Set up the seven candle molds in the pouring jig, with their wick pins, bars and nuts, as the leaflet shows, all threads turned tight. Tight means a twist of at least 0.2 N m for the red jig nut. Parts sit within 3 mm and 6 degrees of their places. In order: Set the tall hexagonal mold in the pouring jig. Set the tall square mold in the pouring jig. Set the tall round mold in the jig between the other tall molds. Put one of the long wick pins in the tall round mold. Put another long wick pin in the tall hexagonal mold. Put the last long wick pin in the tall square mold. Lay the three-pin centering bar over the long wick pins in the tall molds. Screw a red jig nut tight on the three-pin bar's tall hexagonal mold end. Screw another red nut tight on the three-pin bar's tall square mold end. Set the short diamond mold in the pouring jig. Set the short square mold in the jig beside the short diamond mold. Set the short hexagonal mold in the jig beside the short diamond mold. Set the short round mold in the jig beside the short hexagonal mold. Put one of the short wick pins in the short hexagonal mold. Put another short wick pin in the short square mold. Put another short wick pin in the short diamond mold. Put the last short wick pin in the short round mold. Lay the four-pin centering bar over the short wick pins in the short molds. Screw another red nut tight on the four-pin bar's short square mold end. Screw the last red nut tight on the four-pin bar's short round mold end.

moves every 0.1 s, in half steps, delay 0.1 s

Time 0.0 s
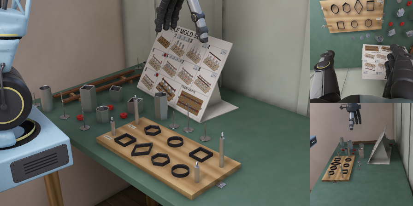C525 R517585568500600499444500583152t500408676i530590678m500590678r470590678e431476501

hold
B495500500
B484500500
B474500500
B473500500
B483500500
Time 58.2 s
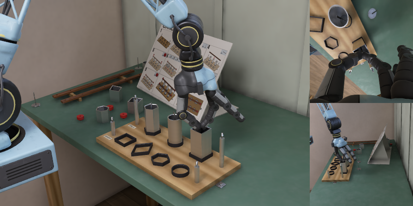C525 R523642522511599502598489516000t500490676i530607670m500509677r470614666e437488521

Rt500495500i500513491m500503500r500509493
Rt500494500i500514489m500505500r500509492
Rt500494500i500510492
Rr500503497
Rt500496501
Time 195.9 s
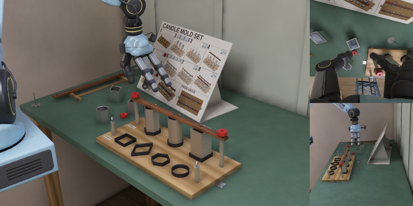C525 R476642607502600498570498429051t500461675i530625657m500536678r470624657e380516573

R432532608500450500500e477524517
R435532608501450499500e480528520
R435532605503450500500e483530520
R444528591503458500500
R458522569503468500500
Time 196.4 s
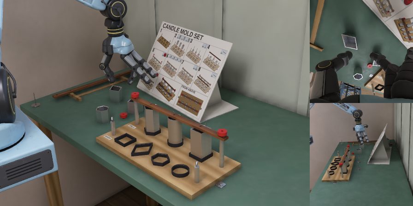C525 R458650636503600498594497467051t500461675i530625657m500536678r470624657e374523578

R474512542503480500500
R490504515
hold
hold
R501500499500500500500
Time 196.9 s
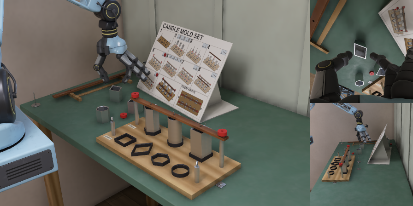C525 R454653643503600500598497479051t500461675i530625657m500536678r470624657e373526580

hold
R499510499
R497522494
R497536494
R499542499
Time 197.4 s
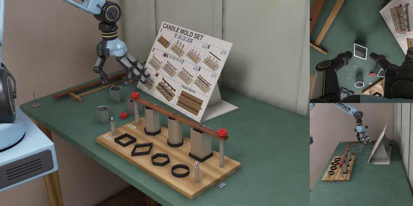C525 R453656642503600499598497479051t500461675i530625657m500536678r470624657e373527581

R499538499
R500528500e498518510
R500514500
hold
hold
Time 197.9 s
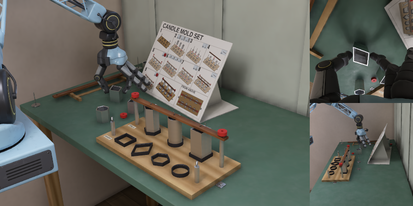C525 R453664643503600499598497479051t500461675i530625657m500536678r470624657e374531584

hold
Rt500501500m500499500
Rt500504500m500495500
Rt500508500
Rt500509500m500495500
Rt500504500m500495500
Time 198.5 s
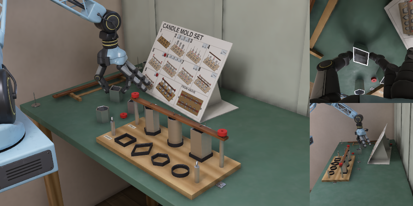C525 R453663643503600499598497479043t500466675i530625657m500532678r470624657e374531583

Rm500494499
Rt500509498i500495504m500482495r500495504
Rt500517494i500493506m500471489r500493506
Rt500520493i500493506m500469488r500493506
Rt500522493i500492506m500469488r500492506
Ri500492506r500492506
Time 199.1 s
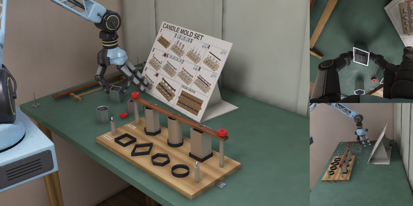C525 R453663643503600499598497479038t500468675i530618663m500529677r470618663e374531583

Ri500492506r500492506
Ri500492505m500468488r500492505
R500496497i500492505r500492505
R503476489500504500500i500493504
R507450476500508500500i500493504r500494503
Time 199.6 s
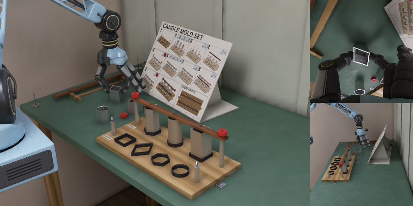C525 R453663642503600499598497479037t500468675i530606671m500529677r470605671e374531583

R513432445500518500500
R521424415500528500500i500495502r500495502e486440455
R527422396500534500500r500495502e485438450
R528422391499536501500i500497501r500495502e487438446
R527424390499536501500i500497501m500469488e489442446
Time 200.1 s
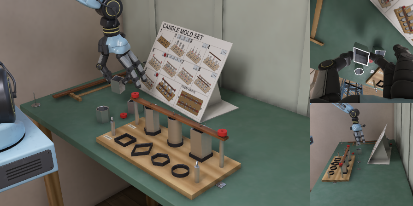C525 R458645624503600500591497458037t500468675i530598675m500529677r470597675e371517573

R527424390499536501500
R528430386497536500500
R531438383497538500500e493458453
R531448380496540501500e493466459
R531456377496542501500e498472463
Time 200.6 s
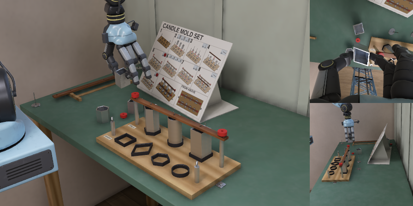C525 R465627594503600500572498430037t500468675i530595676m500529677r470595676e369502558

R533474373497542500500e505478473
R533496370497542500500e513486487
R534524372497542500500e527498505
R533544376497542500500e539508517
R531560383497538500500e555514528
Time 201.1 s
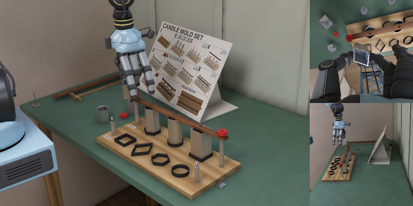C525 R473625561501600498541498409037t500468675i530595676m500529677r470595676e372496551

R528572394497534500500e567518535
R524584413499530499500e574526539
R518590432499524499500e579532541
R513580448499516499500e570530535
R510564459499512499500
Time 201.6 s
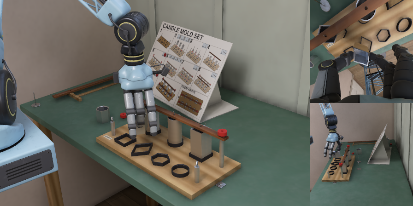C525 R479646538500600497515497401037t500468675i530595676m500529677r470595676e391501560

R506536475499508499500
R502514490
hold
hold
R500510500
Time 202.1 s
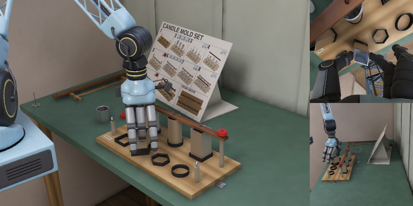C525 R480653534500600497510497401037t500468675i530595676m500529677r470595676e400505564

R500522500
R500528500
R500524500
R500514500
hold
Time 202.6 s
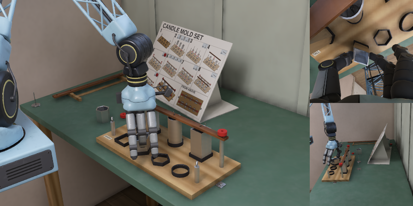C525 R480659534500600497510497401037t500468675i530595676m500529677r470595676e403507565

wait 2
Rt500511497m500483495
R500502500500502500500t500499500m500499500
Rm500501500
R500500500500500500500
Rt500499500
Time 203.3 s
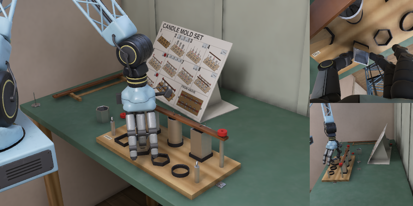C525 R480659534500600497510497401042t500467675i530595676m500532678r470595676e403507566

R501500499m500500499
Rt500496500m500503500
Rt500495500m500504500
Rt500496500
R500492500t500498500i500514493r500514493
R500482500i500517491r500520489
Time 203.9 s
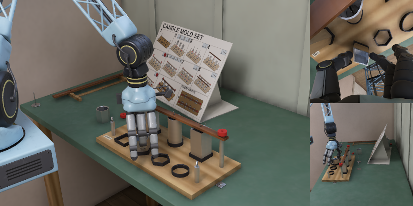C525 R480659534500600497510497401049t500462675i530595676m500535678r470595676e404507566

R499472499i500517490r500522486
R500468500i500516489r500515489
R500476500i500513490r500510492e482494496
R500490500i500509493r500506495
Rr500504497
